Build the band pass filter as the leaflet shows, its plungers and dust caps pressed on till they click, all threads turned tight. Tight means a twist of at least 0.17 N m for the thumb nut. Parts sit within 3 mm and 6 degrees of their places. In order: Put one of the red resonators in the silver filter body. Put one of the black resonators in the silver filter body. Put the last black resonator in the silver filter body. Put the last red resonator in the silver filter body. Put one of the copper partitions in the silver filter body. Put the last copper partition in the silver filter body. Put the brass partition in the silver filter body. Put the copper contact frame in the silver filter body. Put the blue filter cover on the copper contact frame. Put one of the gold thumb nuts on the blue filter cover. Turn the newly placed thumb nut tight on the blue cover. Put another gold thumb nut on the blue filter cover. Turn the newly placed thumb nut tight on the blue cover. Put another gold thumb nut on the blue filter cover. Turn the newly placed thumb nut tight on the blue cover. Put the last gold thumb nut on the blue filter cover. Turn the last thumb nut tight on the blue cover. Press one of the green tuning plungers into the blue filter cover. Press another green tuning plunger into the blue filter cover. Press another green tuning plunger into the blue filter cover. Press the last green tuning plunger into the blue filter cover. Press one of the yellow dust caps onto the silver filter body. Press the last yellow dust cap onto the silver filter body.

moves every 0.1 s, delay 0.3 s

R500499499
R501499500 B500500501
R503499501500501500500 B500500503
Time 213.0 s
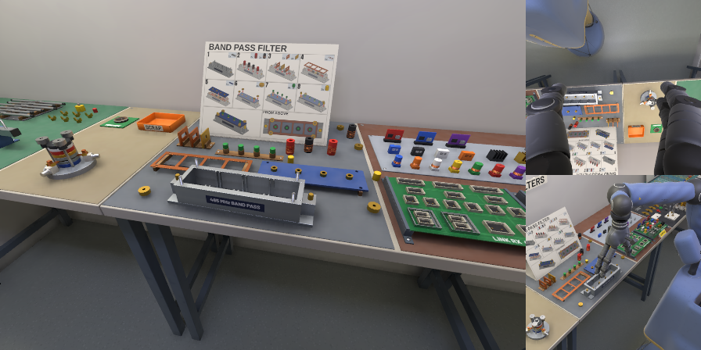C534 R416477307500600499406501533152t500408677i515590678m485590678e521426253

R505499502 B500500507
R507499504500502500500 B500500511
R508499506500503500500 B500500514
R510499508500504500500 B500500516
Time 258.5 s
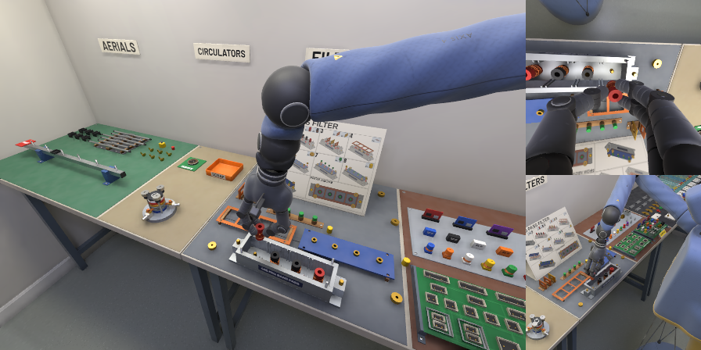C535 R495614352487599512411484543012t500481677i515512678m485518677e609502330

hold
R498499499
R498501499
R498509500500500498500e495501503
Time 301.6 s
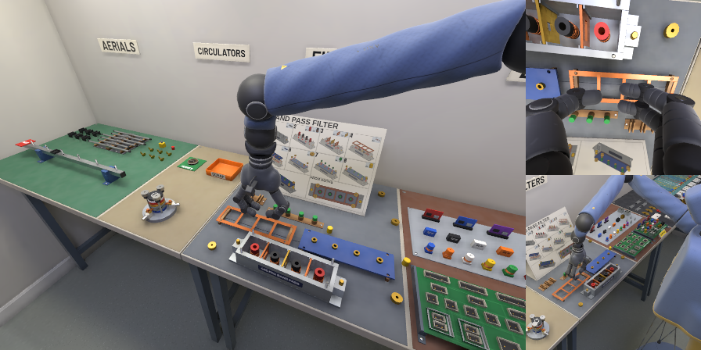C535 R496624378500600500408500540022t500473659i515518660m485517660e591501336

R496509505t500501499i500499499m500499499
R497512502t500502498i500497499m500497499
R499513500t500501499i500499499m500499499
R499508500t500503499i500498499m500498499
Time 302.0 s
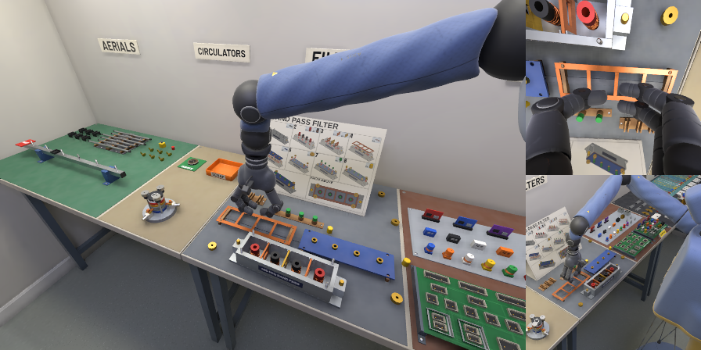C535 R494628382500600500408500540015t500480659i515517660m485517660e587504338

Rt500501501i500501501m500501501
R499499499
hold
R499501499i500501500m500501500
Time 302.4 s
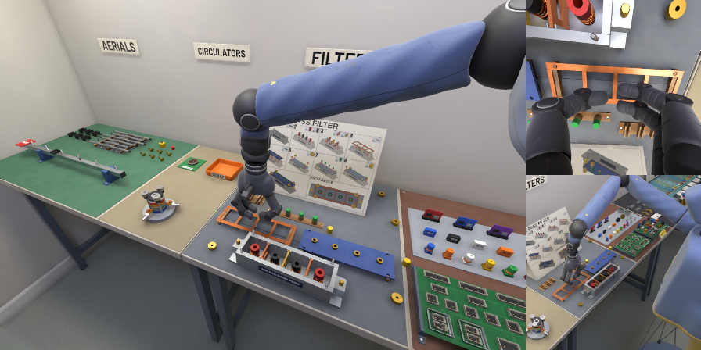C535 R494632382500600500408500540011t500482658i515515659m485515659e587507339

R498511500
R496519501
R496519500
R498513500e496507503
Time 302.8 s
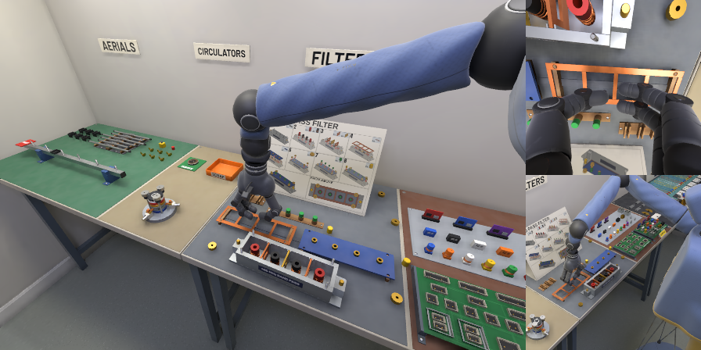C535 R494634383500600500408500540013t500481659i515517660m485517660e587508340

R499508499e497504502
R499504499
hold
R499500499
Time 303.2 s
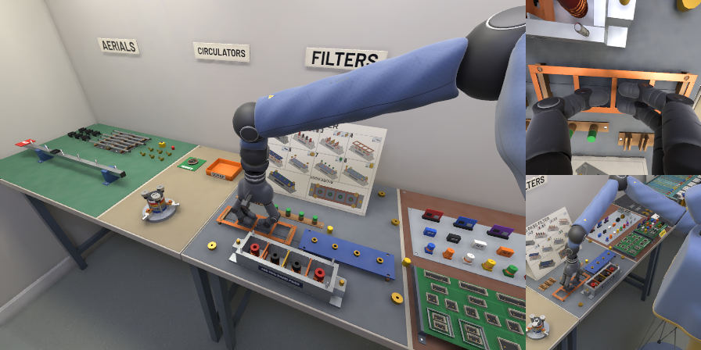C535 R493640383500600500408500540013t500481659i515517660m485517660e586512341

R499499499500501499500t500504500i500496500m500496500
Rt500505500i500495500m500495500
R499499499500500500500t500505500i500495500m500495500
Rt500504500i500495500m500495500
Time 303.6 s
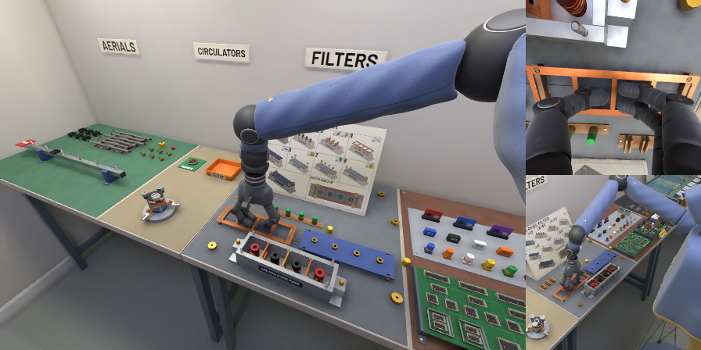C535 R493641383500600500409500540011t500482659i515516660m485516660e585512342

Rt500504500i500495500m500495500
Rt500504500i500495500m500501500
Rt500500499i500499499m500499499
Rt500501498i500498498m500498498
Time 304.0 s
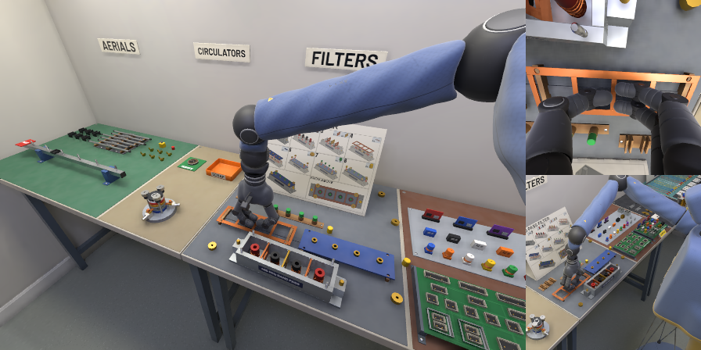C535 R493641383500600500409500540001t500487659i515511661m485511660e585512342

hold
Rt500503498i500498499m500497499
hold
R499498500
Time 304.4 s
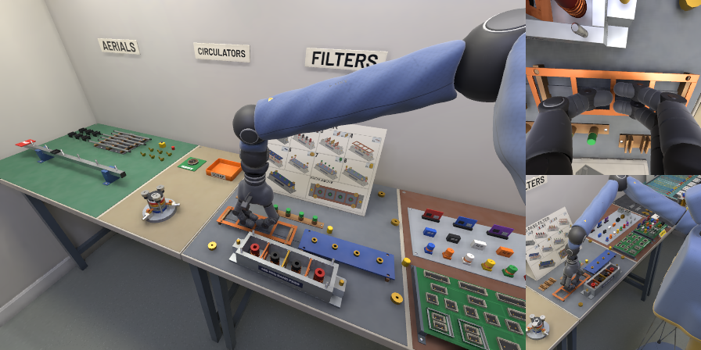C535 R493641383500600500409500540000t500487658i515510660m485510660e586512342

R499492500
R499483499
R500470497
R501461494
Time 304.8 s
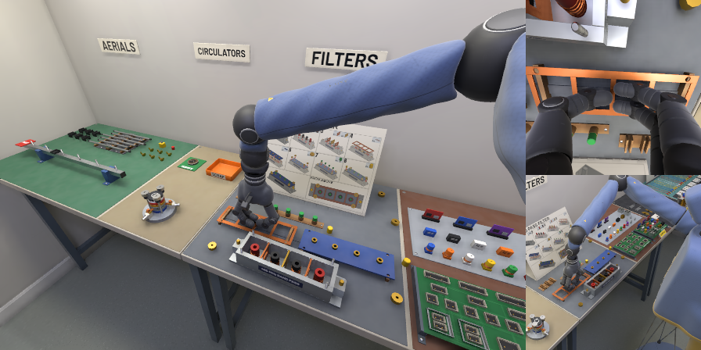C535 R493640383500600500409500540000t500487658i515510660m485510660e586512341

R506459484500501500500e513475486
R513466471e522478484
R518478461500501500500e529486485
R522490455500502500500e533493486
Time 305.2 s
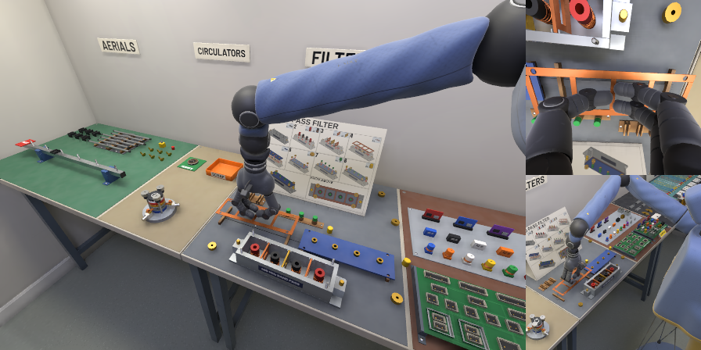C535 R495626379500600500409500541000t500488658i515510660m485510660e589503337

R522497453e533498487
R522499452499501500500e532498486
R520499454499502500500e530499487
R518499458e527500488
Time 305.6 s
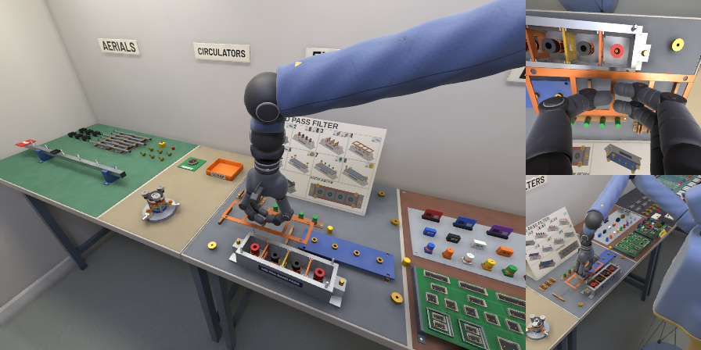C535 R505620359499600501410499543000t500488658i515510660m485510660e602498331

R514499469e520501491
R509499479e514502494
R503499490499501500500e507501497
hold
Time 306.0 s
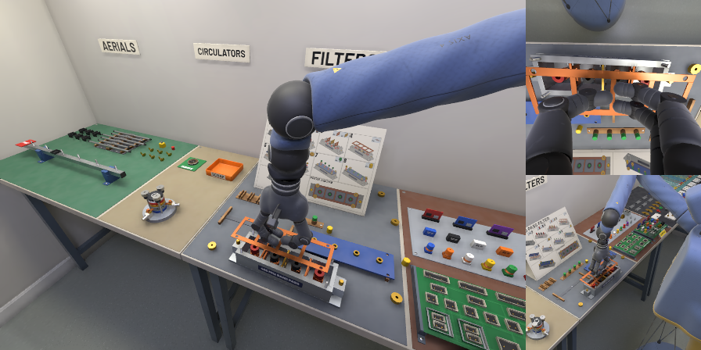C535 R512620345499600502410498544000t500488658i515510660m485510660e613497325

R499499499499500500500
hold
R499500499
R499504500500499501500
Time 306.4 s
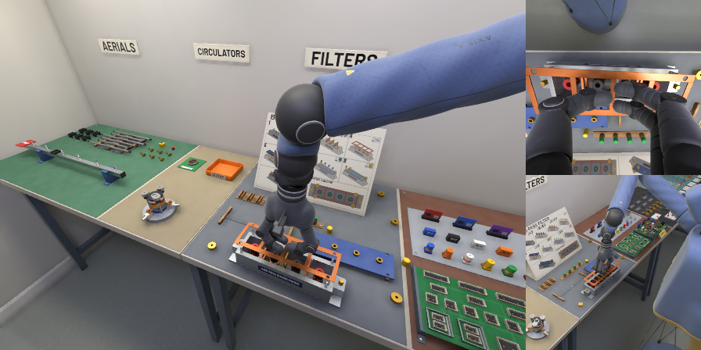C535 R513620342499600501411499545000t500488658i515510660m485510660e615497324

R499509500501498502500
R500511500501499502500
R500509499
R499506499
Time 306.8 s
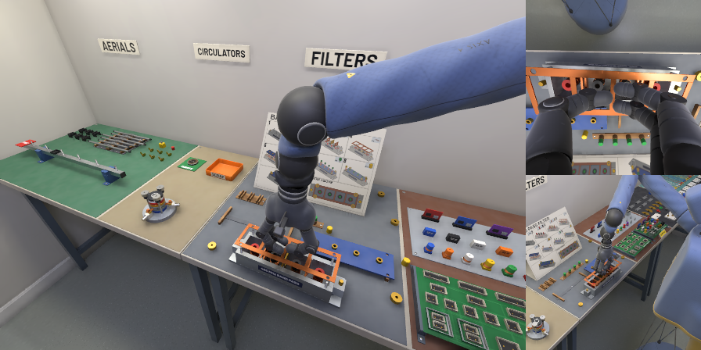C535 R513622343497600501410497544000t500488658i515510660m485510660e616499325

R498505499
R498506499
R499507500
R499507500
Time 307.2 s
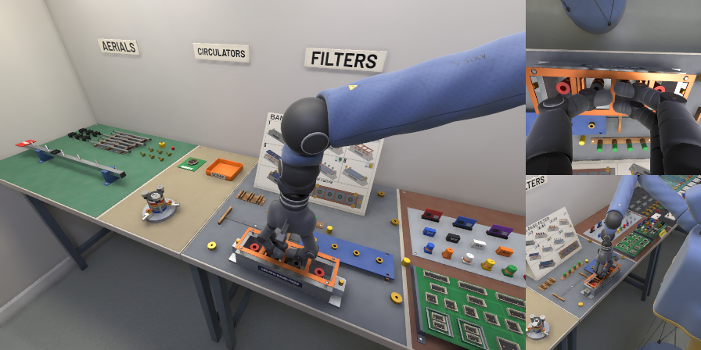C535 R513626342496600501410496543000t500488658i515510660m485510660e617502326

R499506499
hold
hold
hold
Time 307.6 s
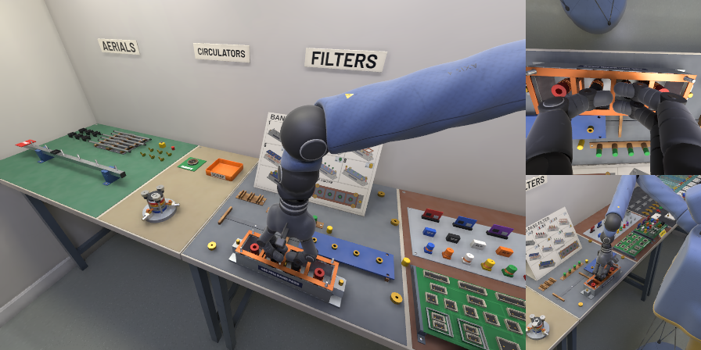C535 R513630342496600501410496543000t500488658i515510660m485510660e616505327

R499499500t500501499m500499499
Rt500501500i500499500m500500501
Rt500498500i500502500m500502500
Rt500497500i500503500m500503500
R498499499t500495500i500505500m500505500
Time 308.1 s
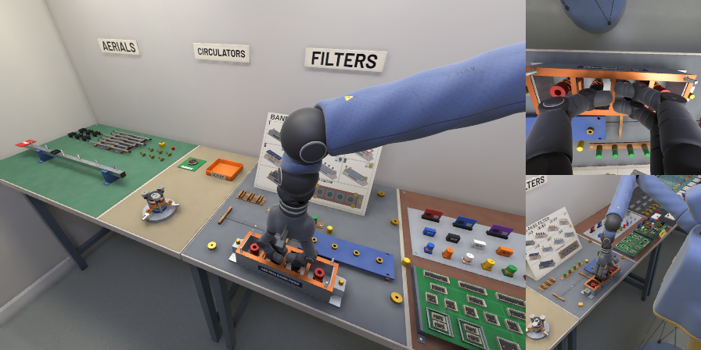C535 R513630342496600501410496543000t500488658i515510660m485510660e617505327

Rt500495500i500506500m500506500
Rt500497500
hold
hold
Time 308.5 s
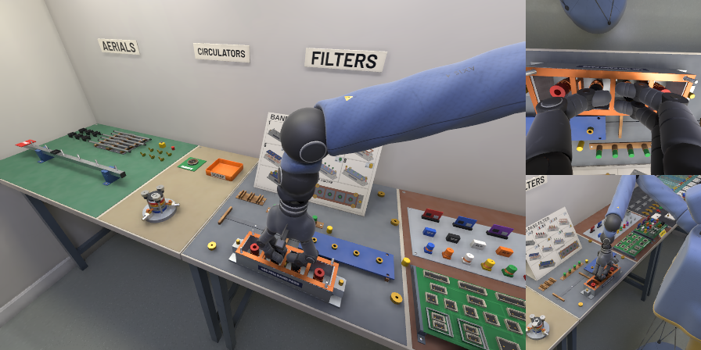C535 R513630342496600501410496543007t500484658i515513660m485514660e616505327

hold
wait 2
R499492499e502494496
R499485499e503489493
R499478499e504487491
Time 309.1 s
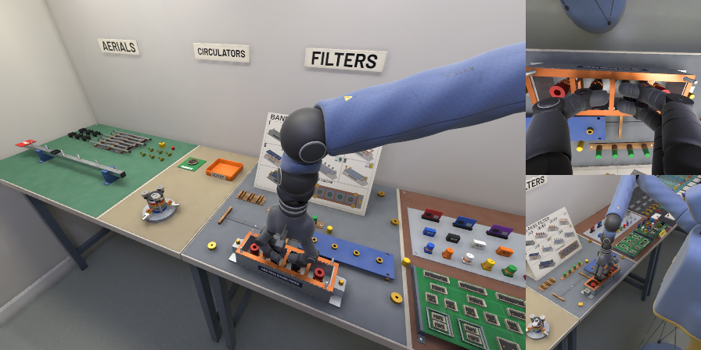C535 R513630342496600501410496543013t500482658i515517660m485517660e616505327

R499476499e505487491
R498479500e504489493
R499485500e503493495
R499491500e503496496
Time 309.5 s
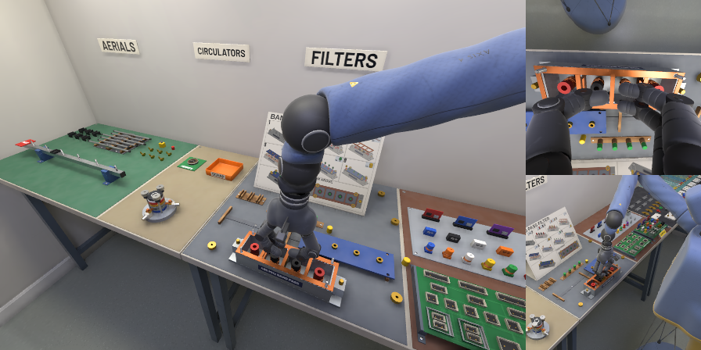C535 R513620342496600502410496543013t500482658i515517660m485517660e617499324

hold
hold
hold
Rt500497503i500503502m500503502
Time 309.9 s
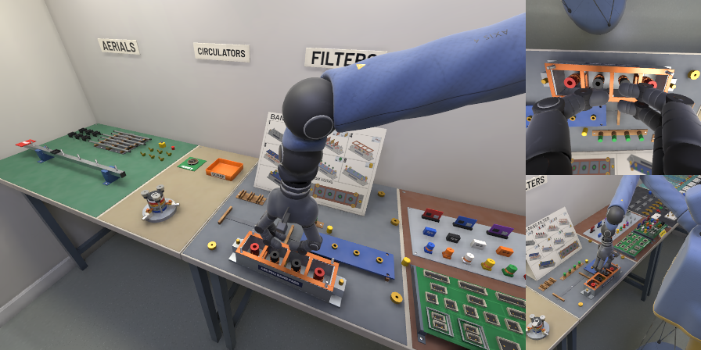C535 R513617342496600501410496543013t500482658i515517660m485517660e617496322

Rt500482514i500518513m500518513
Rt500456522i500545521m500544521
Rt500439515i500559515m500559515
Rt500449504i500552504m500552504
Rt500468496i500530497m500530497
Ri500514497m500514497
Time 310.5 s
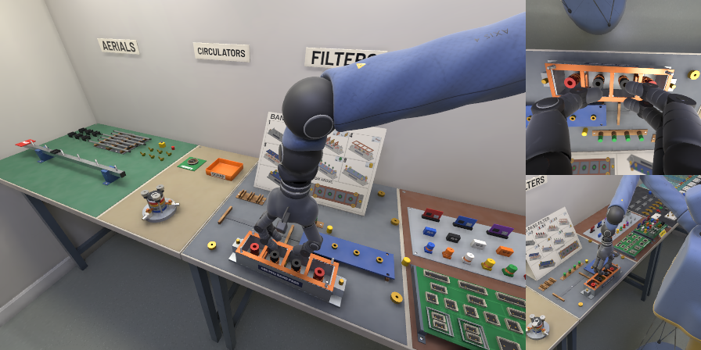C535 R513617342496600501410496543074t500451678i515548679m485548679e617496322

hold
Rt500499499
R499497500500498500500t500508500i500492500m500491500
R500493500500494500500t500512500i500488500m500488500
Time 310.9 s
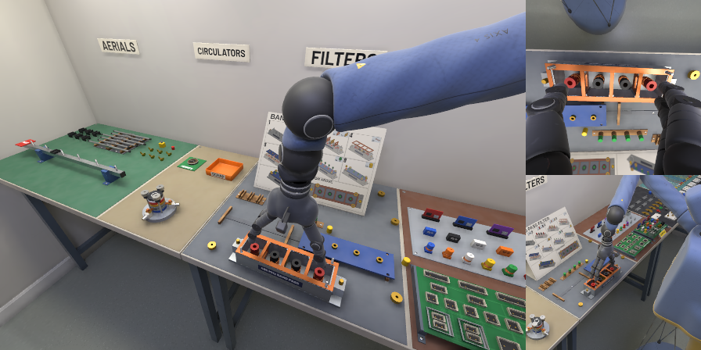C535 R513617342496600501410496543152t500408677i515589679m485589679e617496322

R504488500500489500500t500511499i500489499m500489499
R511484502501482499500t500509499i500490499m500490499
R521485504501476499500t500506500i500489500m500489500
R529490506500473499500t500506500i500488500m500488500e524492480
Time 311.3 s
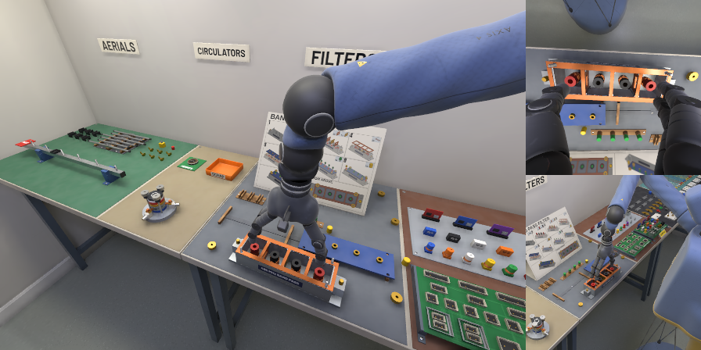C535 R514616343496600501408496538139t500418677i515580679m485580679e619494321

R534494508500472499500t500506500i500488500m500488500e526495480
R536497508500471499500t500507500i500489500m500488500e526497480
R536499508500471499500t500508500i500489500m500489500e525499480
R537499508500470499500t500508500i500495500m500495500e523499480
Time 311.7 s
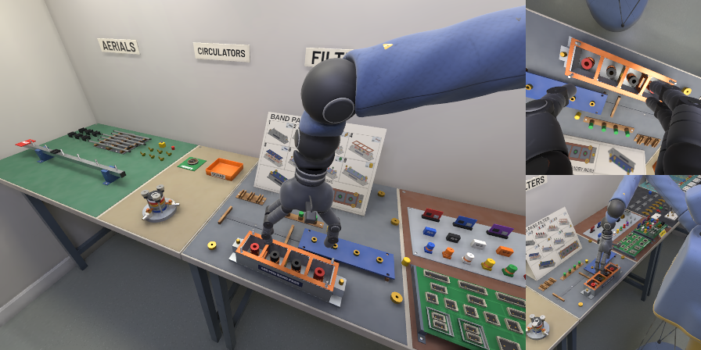C535 R524611345496600500400496503117t500427677i515567678m485566678e627491313

R536499508501471499500t500509500i500496500m500497500e522500481
R536499508501471499500t500509500e520499481
R535502508501471498500t500499500i500497500m500497500
R534507508501470498500t500501500i500495500m500494500
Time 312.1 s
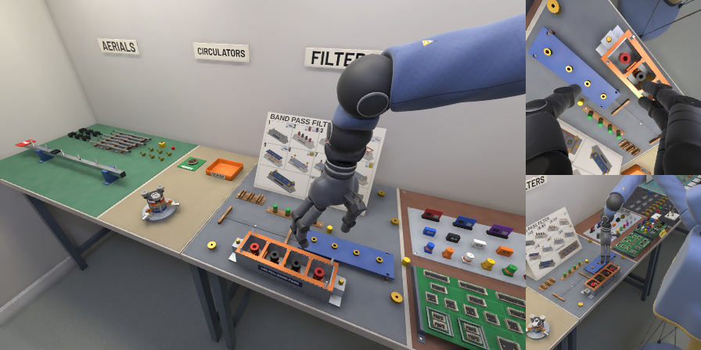C535 R542611349497600499411497455095t500438677i515556678m485556678e638490304

R529515506501471499500t500503500i500499500m500499500
R521523504501473499500t500504500i500499500m500499500
R513528503501478499500t500503500i500502500m500502500e506513504
R506530502501484499500m500502500e502514508
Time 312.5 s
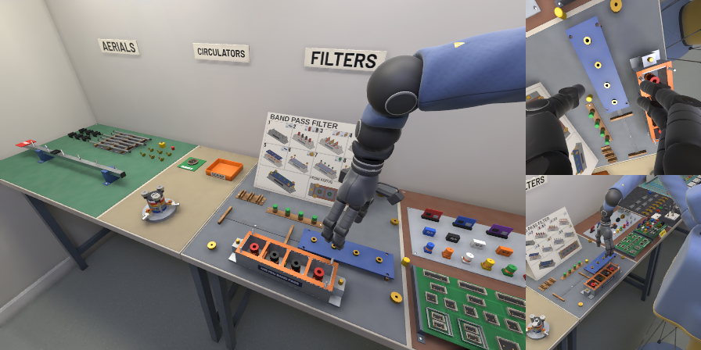C535 R556613352498600498434498425089t500440677i515552678m485552678e645492298

R500527500501491499500e502516509
R499522499e502515508
R499513499500499500500e502510505
R499505499
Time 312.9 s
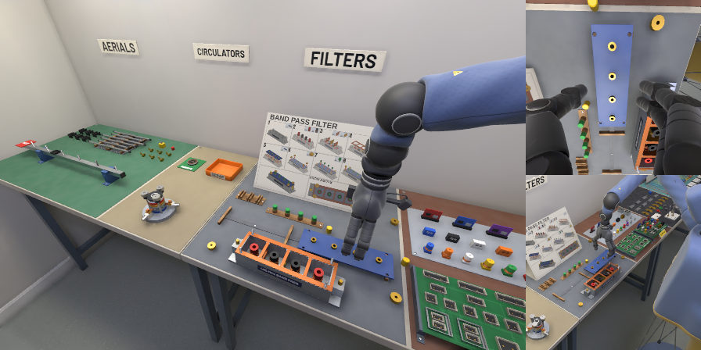C535 R561626353499600499459498409087t500444677i515553678m485553678e646498301

hold
hold
hold
hold
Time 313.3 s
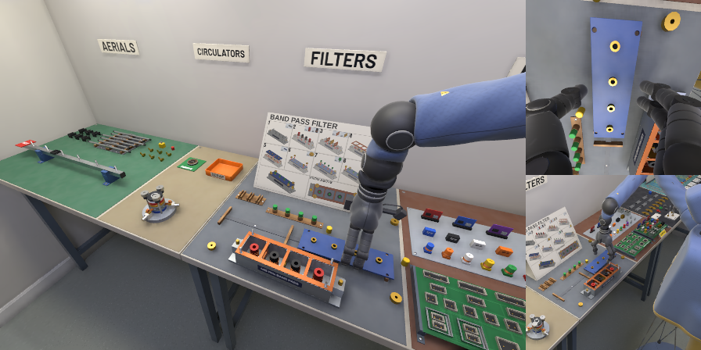C535 R561631353499600499461498408087t500444677i515554678m485554678e646500302

R498506501
R498513502501501499500
R498515501
R498512500500500500500
R499507499
